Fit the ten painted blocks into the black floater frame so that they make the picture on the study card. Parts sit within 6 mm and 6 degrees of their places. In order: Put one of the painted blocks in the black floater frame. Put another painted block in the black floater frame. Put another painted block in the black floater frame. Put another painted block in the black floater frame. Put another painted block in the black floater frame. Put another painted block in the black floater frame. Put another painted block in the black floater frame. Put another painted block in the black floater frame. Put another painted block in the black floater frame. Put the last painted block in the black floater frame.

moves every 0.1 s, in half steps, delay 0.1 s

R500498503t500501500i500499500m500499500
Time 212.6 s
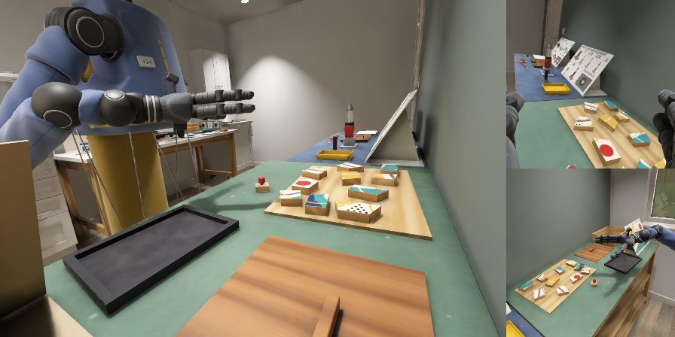C514 R485498407588507547548485414152t500408677i515590678m485590678e314539389

R511500503499500501500t500509500i500491500m500491500
R528508503496500501500t500512500i500488500m500488500
R548514504489502508500t500511499i500489499m500489499
R565518504480504517500t500508499i500490499m500490499
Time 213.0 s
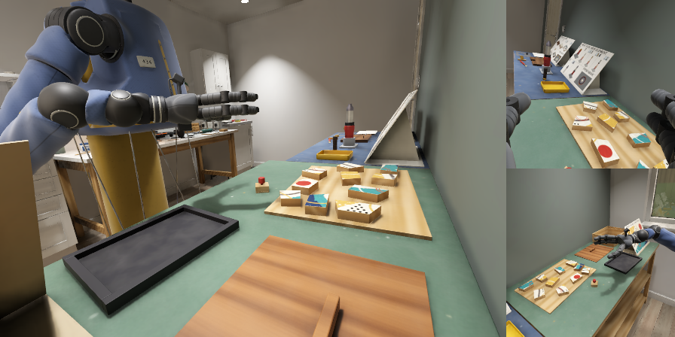C514 R489500407588509547548484414139t500418677i515580679m485580679e317539388

R571516504477504522500t500507500i500489500m500489500
R556512504477504522500t500506500i500488500m500488500e569448407
R542508504477504522500t500506500i500488500m500488500e555428398
R537506504477504522500t500507500i500488500m500488500e563430409
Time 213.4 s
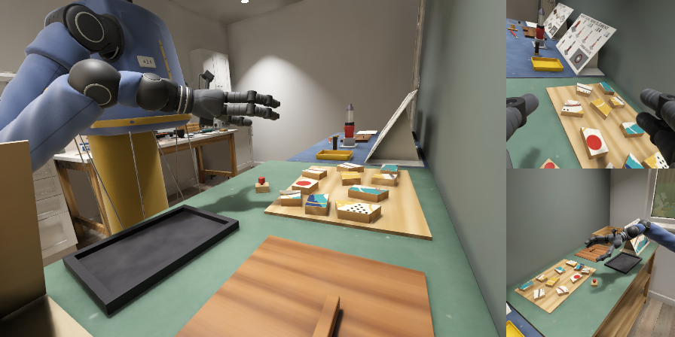C514 R503504408586529542549477416117t500427677i515566678m485566678e333533372

R537506504480504522500t500508500i500488500m500488500
R538506505480504522500t500508500i500488500m500488500
R535504505478504521500t500509500i500488500m500488500
R534504504478502521500t500509500i500488500m500488500
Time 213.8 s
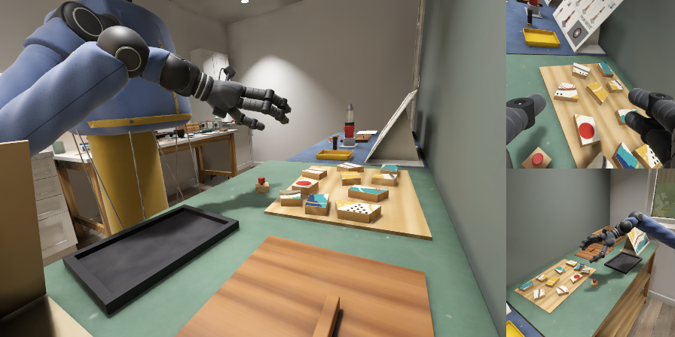C514 R511507408581548534551472418094t500436677i515552678m485552678e350522357

R532504505478502521500t500510500i500495500m500495500
R534502504478504521500t500510500i500495500m500495500
R532502505480504522500t500510500i500497500m500497500
R530502505483502519500t500501500i500499500m500499500
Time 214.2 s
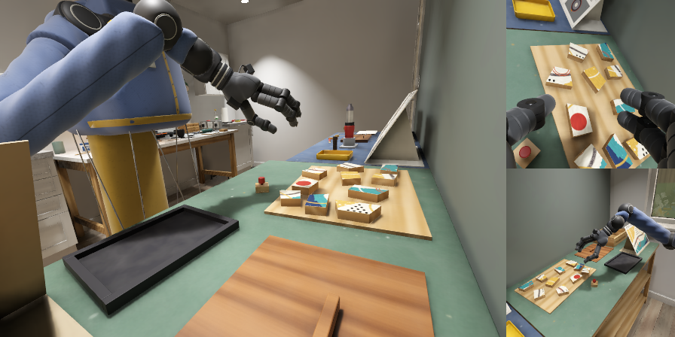C514 R519509408573564523553467422073t500448677i515544678m485544678e371513349

R525502503484502515500t500505499i500494499m500494499
R523500506486502514500t500503500i500499500m500499500e568458484
R523500506487500512500t500505500e561442477
R524502505487500512500t500501500i500500501m500500501e557424470
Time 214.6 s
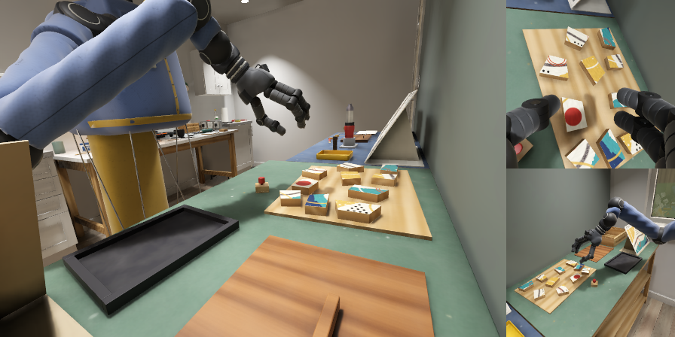C514 R524510408566573515556465425065t500453676i515540678m485540678e390504346

R523502503487502512500t500508499i500494499m500494499e553412466
R523502503486502514500t500503500i500501500m500501500e556406469
R522502506488500514500i500502500m500502500e556408474
R527502505488500514500e556410480
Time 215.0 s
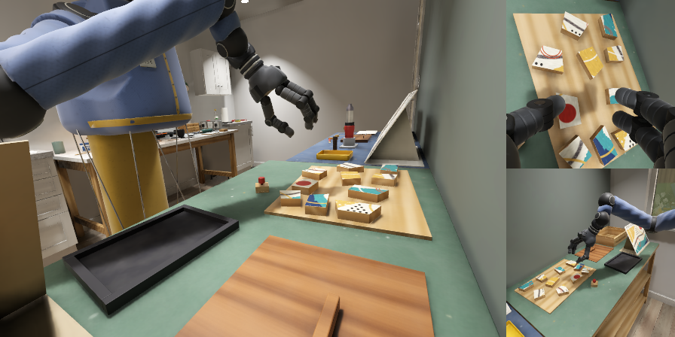C514 R530512408559580507559463428058t500458676i515539678m485539678e403486340

R532504502486500514500e564408489
R537506504486500514500e567412497
R539508507487500512500e566418506
R538506505486500511500e566420511
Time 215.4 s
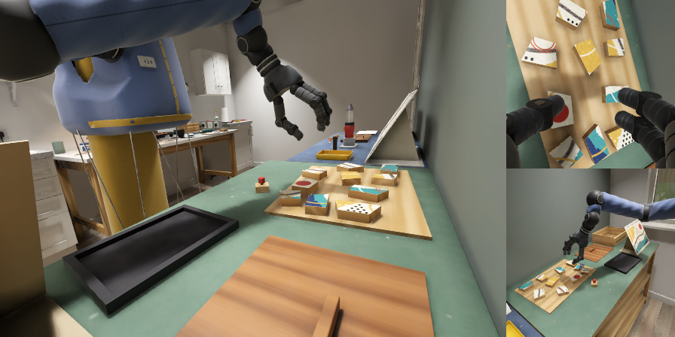C514 R537514408551586499562462431061t500457676i515541678m485541678e417467337

R540506504484500512500e568426516
R558512505486498511500e573424524
R589524509489496505500e577414531
R612532507493494504500e578420541
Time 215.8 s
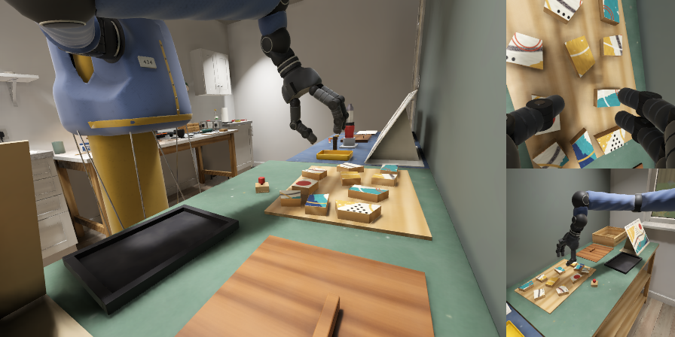C514 R549517409544589490566460436062t500457676i515541678m485541678e433449341

R617536504497492508500e581460556
R606534504502492517500e585478566
R582534505508496528500e587470574
R564524503509498533500e596458588
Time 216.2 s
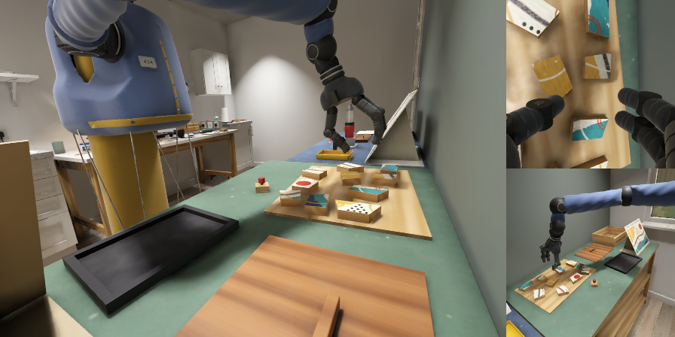C514 R572526409534593491573467440062t500457676i515541678m485541678e452437354

R559522504509500536500e598454605
R549526505508500531500
R545528504505500526500e585482612
R535534502504500524500e581486622
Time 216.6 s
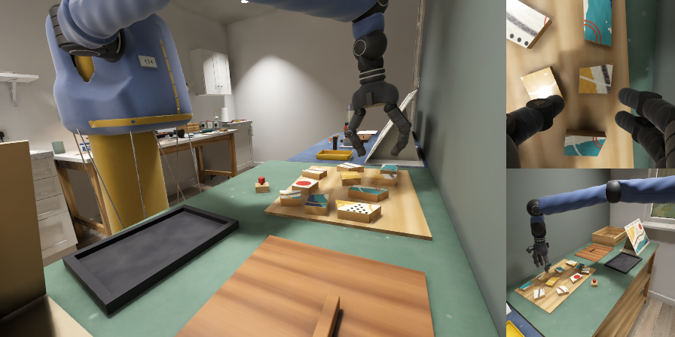C514 R584533409510600499579491439062t500457676i515542678m485542678e472428374

R528524503503500514500e560492595
R514520503500500506500e531502559
R504508499e518500530
R499502501e511504514
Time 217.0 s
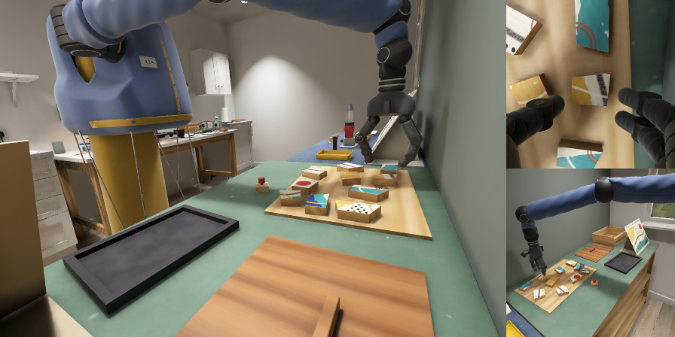C514 R589539409499600501579501439062t500457676i515542678m485542678e484425393

Re507506510
hold
hold
hold
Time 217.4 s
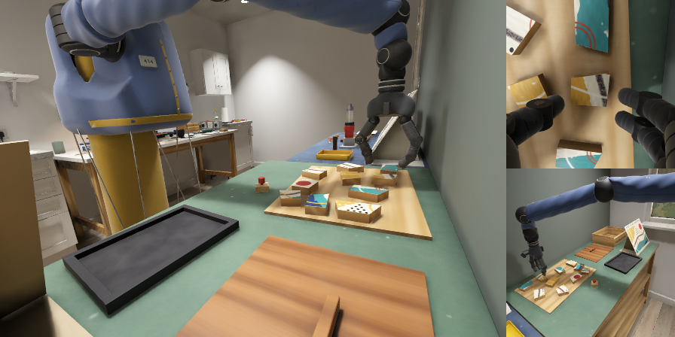C514 R589539409500600500579500439062t500457676i515542678m485542678e484425393

R496496504
R496494504
hold
hold
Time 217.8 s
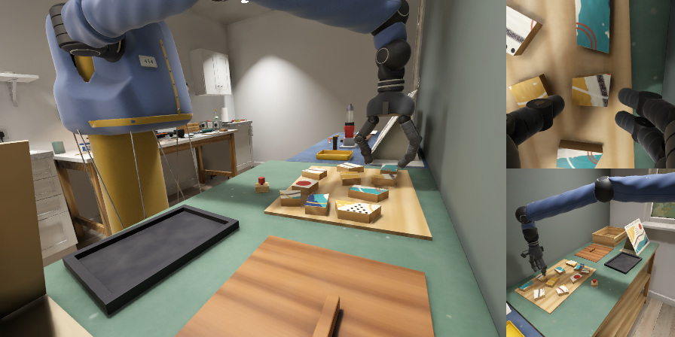C514 R589538409500600500579500439062t500457676i515542678m485542678e484424393

R498502504
R500518506
R500534508
R500540506
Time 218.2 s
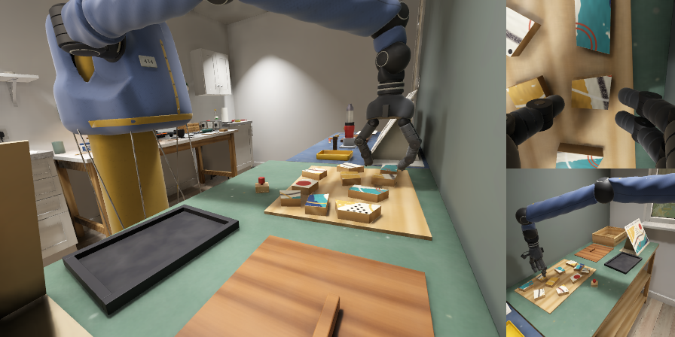C514 R589541410500600500579500439062t500457676i515542678m485542678e485426394

R498536504
R497528503
R497516503
hold
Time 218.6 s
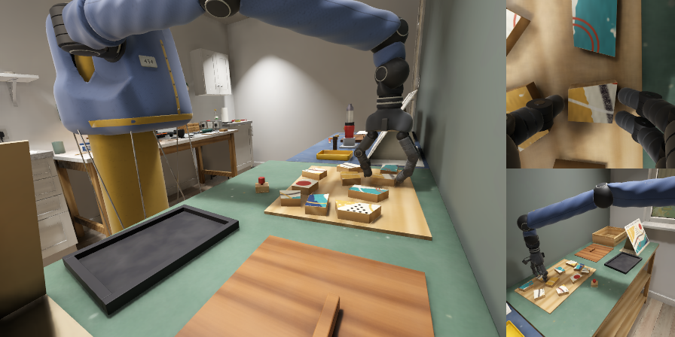C514 R589549410500600500579500439062t500457676i515542678m485542678e485431395

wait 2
Rt500504500i500496500m500496500
Rt500505500i500495500m500495500
Rt500505500i500495500m500495500
Rt500505500i500495500m500495500
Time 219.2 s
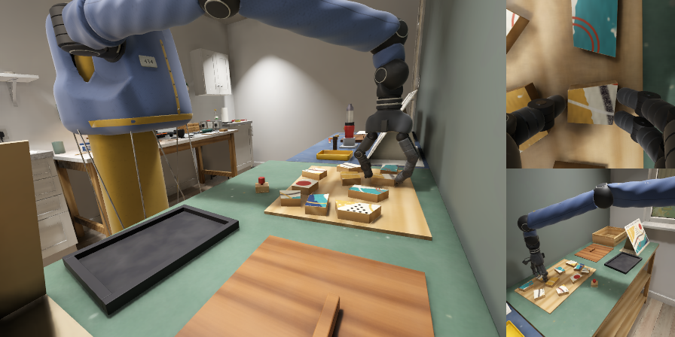C514 R589550410500600500579500439057t500460677i515539678m485539678e485432395

Rt500502500i500499500m500499500
Rt500505499i500496499m500496499
Rt500509498i500493499m500493499
Rt500510497i500492498m500492498
Rt500511497i500492498m500492498
R500490503
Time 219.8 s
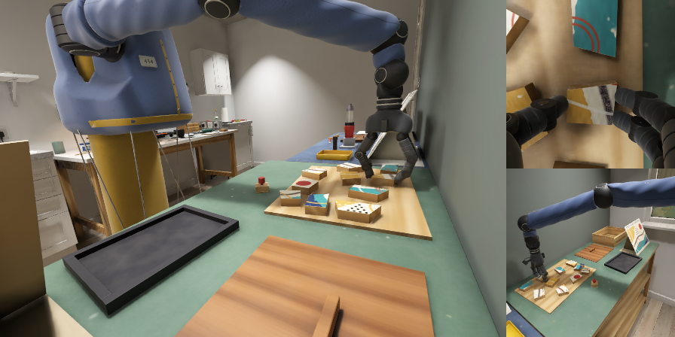C514 R589550410500600500579500439052t500462676i515537678m485537678e485432395

R500482503t500510498
R497472503i500492499m500492499
R497468503
R499476501
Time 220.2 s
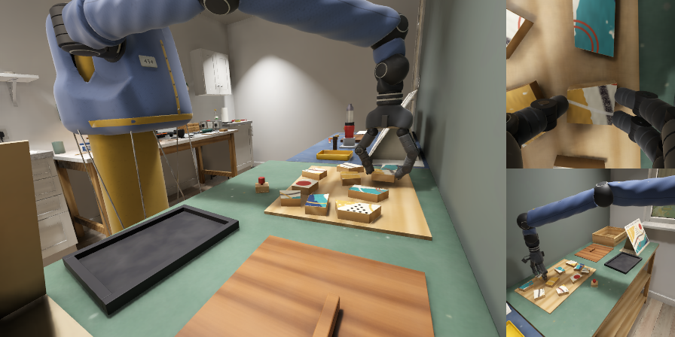C514 R589546410500600500579500439052t500462676i515537678m485537678e485430395

hold
hold
R489482500500494500500
R476466495499488496500
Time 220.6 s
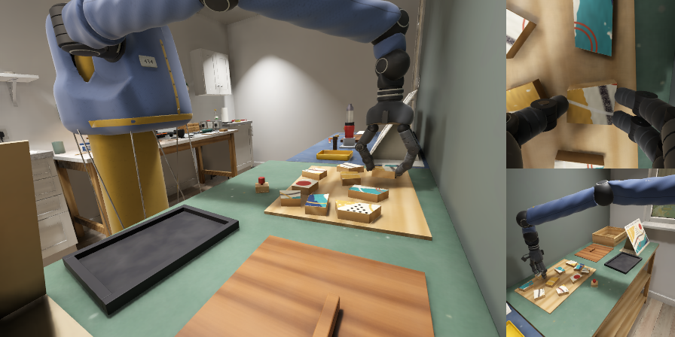C514 R589544410500600500579500439052t500462676i515537678m485537678e485429394

R463462488496484487500
R455468485492478480500e440466408
R449474485491474476500
R445476486489472471500
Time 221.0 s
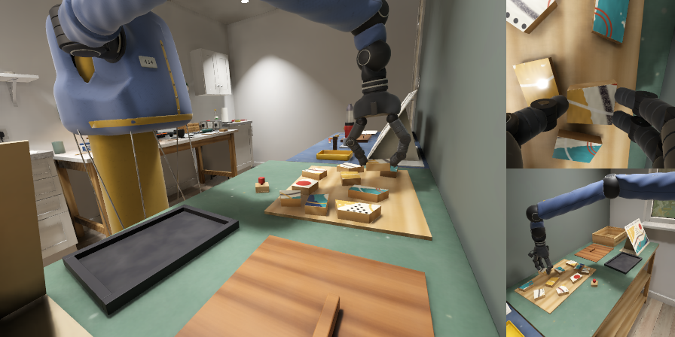C514 R582537407512599496587488452052t500462676i515537678m485537678e475422379

R442478483485470467500
R434480480480464467500
R416482476475454474500e403476413
R404480470471446484500e407464426
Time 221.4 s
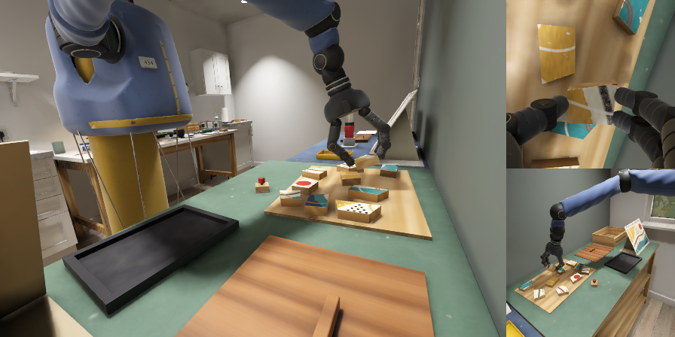C514 R569533402536593489590462479052t500462676i515537678m485537678e456416357

R400482465469440499500e421464443
R400486462467438512500e430462456
R405488464469438516500e440462466
R406490465467436518500e440464469
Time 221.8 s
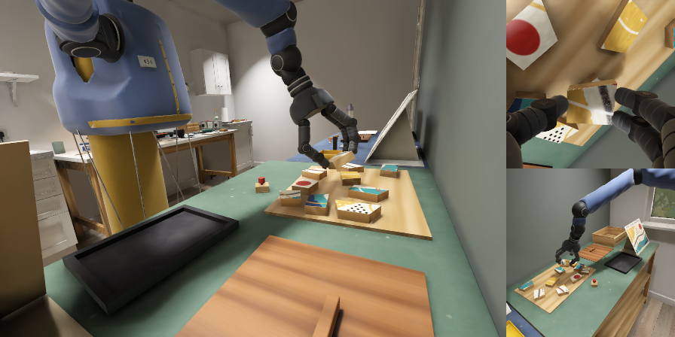C514 R548530394543589485588463529052t500462676i515537678m485537678e438407344

R405490464466436519500e438466470
R406492463468436519500e437470472
R407494464470436521500e433492467
R409496466470436521500e429514463
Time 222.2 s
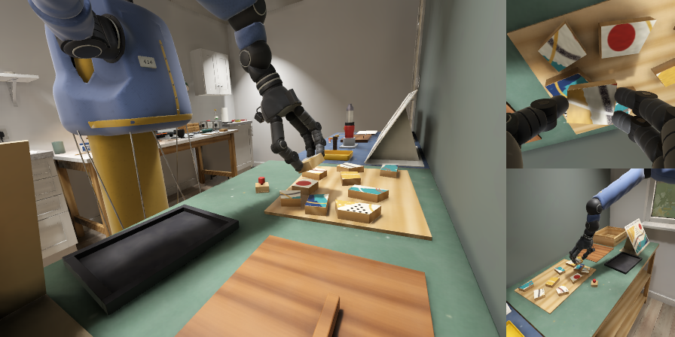C514 R527528386539590483565485574052t500462676i515537678m485537678e424399337

R407498464468436519500e429516466
R409500465470436521500e420526463
R409500465471436522500e417526466
R405502464471434522500e419512473
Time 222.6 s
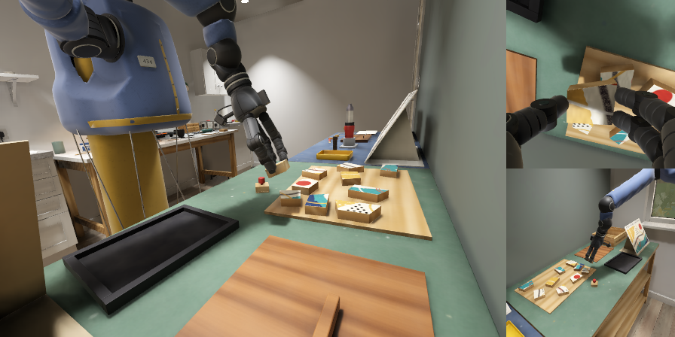C514 R507529378535592481522512597052t500462676i515537678m485537678e407402329

R405504464471436522500e412524471
R402506464474438522500e409536474
R403510463482438528500
R406510463491440534500
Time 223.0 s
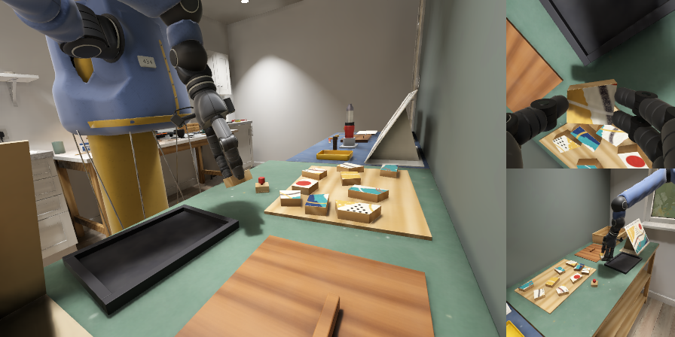C514 R485530370530593479471530591052t500462676i515537678m485537678e387407323

R410516461505444543500
R417520463516450546500
R430524467519458537500e462506495
R443526475516466526500e472508497
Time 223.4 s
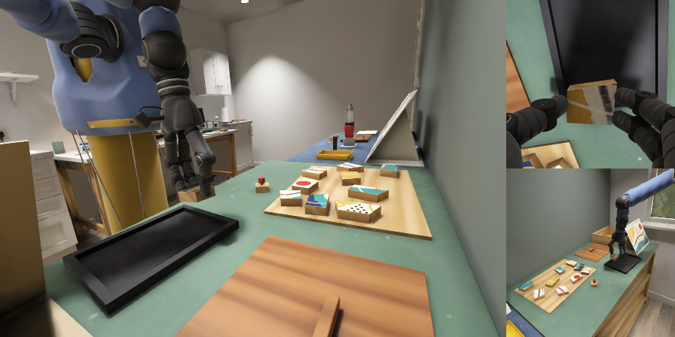C514 R466535362509599493430511571052t500462676i515537678m485537678e372409321

R461524485510476516500e483510497
R476520492504486507500e490512498
hold
hold
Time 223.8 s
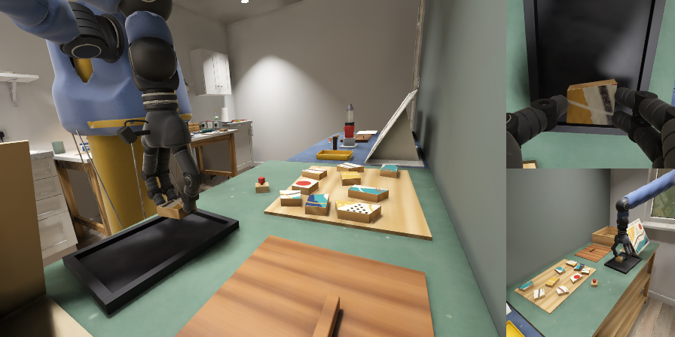C514 R458540358500600500419500559052t500462676i515537678m485537678e367411320

R500496503500500500500
hold
R501498504
R511504517
R519508532
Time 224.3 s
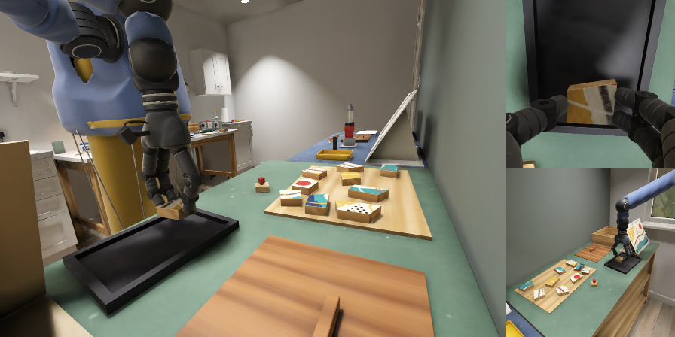C514 R458540359500600500419500559052t500462676i515537678m485537678e367411320

R523510536
R519508532
R509508519
R501508507e497520497
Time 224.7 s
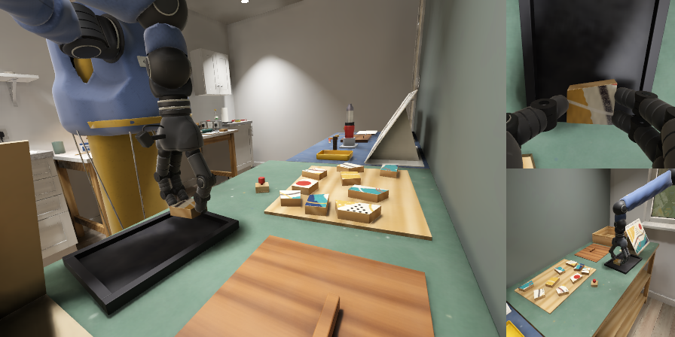C514 R463543365499600500419500559052t500462676i515537678m485537678e376411321

R497514503e494530497
R499520501e493528496
R501520504
R503514506
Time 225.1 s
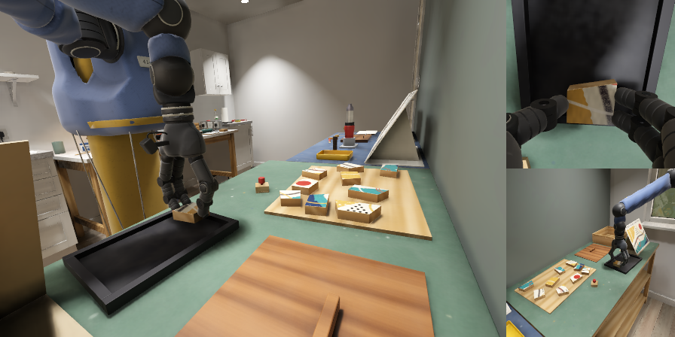C514 R463547365499600500419499559052t500462676i515537678m485537678e376416320

R500508506
R500504503
R500500503
hold
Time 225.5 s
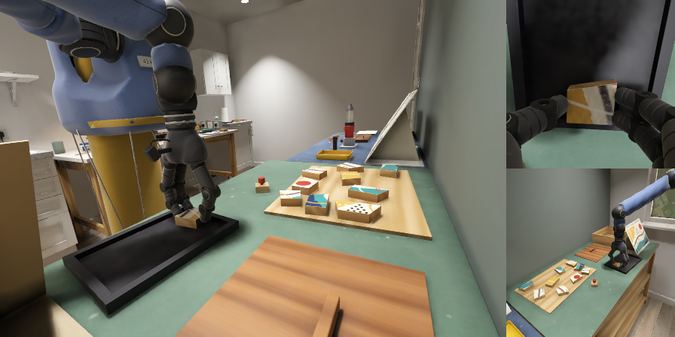C514 R463550366499600500419499559052t500462676i515537678m485537678e378417320

hold
Rt500507499i500494499m500494499
Rt500502500i500498500m500498500
Rt500499500i500501500m500501500
Rt500498500i500502500m500502500
Rt500497500i500504500m500504500
Rt500497500
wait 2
Rt500499500
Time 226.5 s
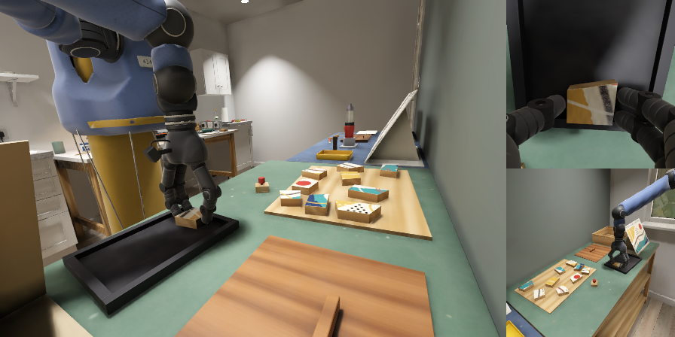C514 R463550366500600500419500559061t500458676i515541678m485541678e378417320

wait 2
R499488501
R500478503
R505466509499504499500
R512456516496510496500
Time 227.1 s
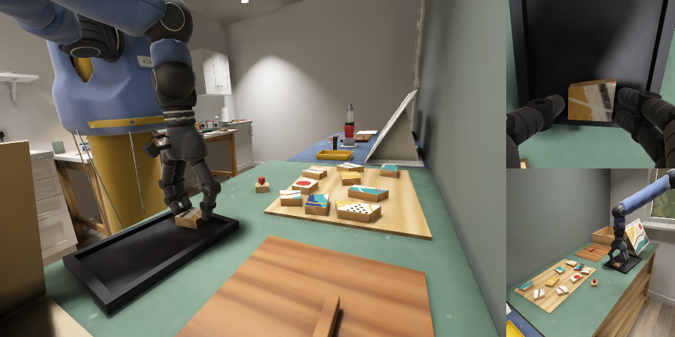C514 R463547366500600500420500559061t500457676i515541678m485541678e377416320

R529448533489520486500
R547448549484528474500e524482505
R562454562482538461500e537486506
R572462572484544454500e561494511
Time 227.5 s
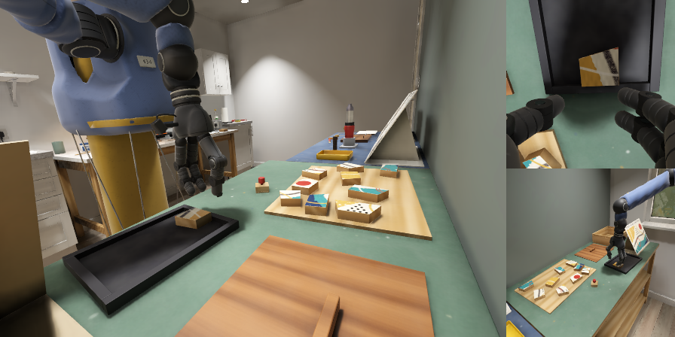C514 R472537373513599490432516571061t500457676i515541678m485541678e380413321

R582470580498550460500e583498517
R587474580513554471500e590498522
R593480580522556476500e596498528
R590488580526556481500e588502529
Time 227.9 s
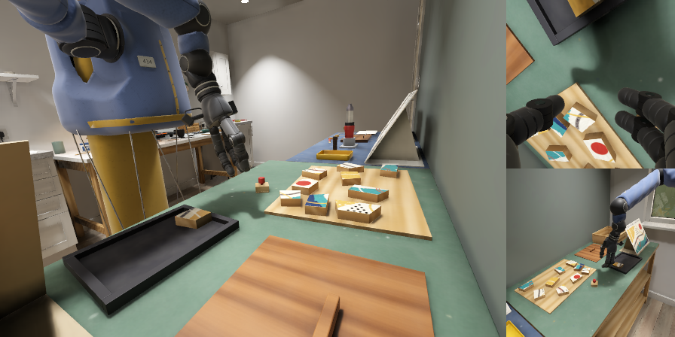C514 R491531389533593482471528591061t500457676i515541678m485541678e399410325

R590490583530558482500
R590492580530558485500
R592496581530558485500e583518537
R592502581531556487500e580522540
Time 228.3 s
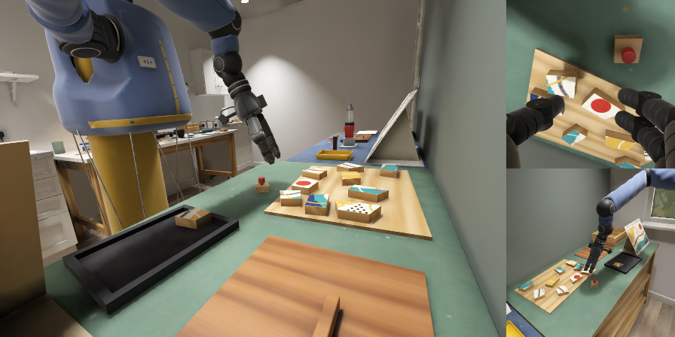C514 R511529407537592486516508598061t500457676i515541678m485541678e421411334

R593506583531554492500e584524547
R593512580530552505500e588530554
R586516570525548523500e596542566
R579518563523542539500e604536580
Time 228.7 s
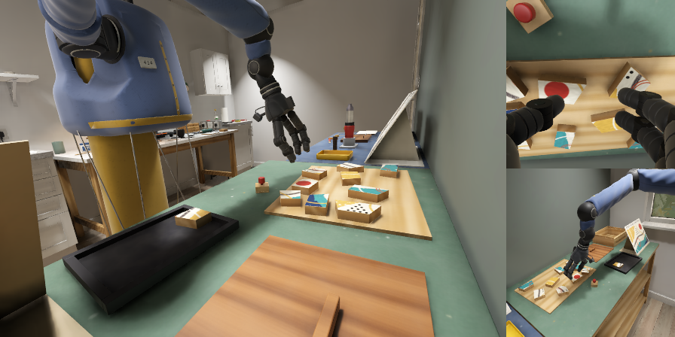C514 R532532424532594492555488583061t500457676i515541678m485541678e442415346

R568524557517534541500e603506593
R557532548512528536500e597480601
R539530535505522523500e569488578
R524516519501514510500e539490546
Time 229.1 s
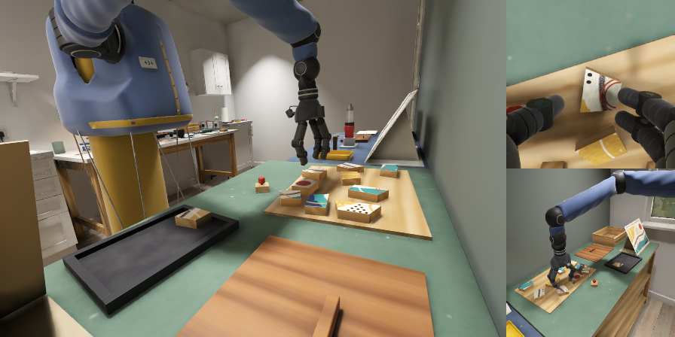C514 R545539435503600500576498565061t500457676i515541678m485541678e464417366

R504514507500506503500e517498520
hold
hold
hold
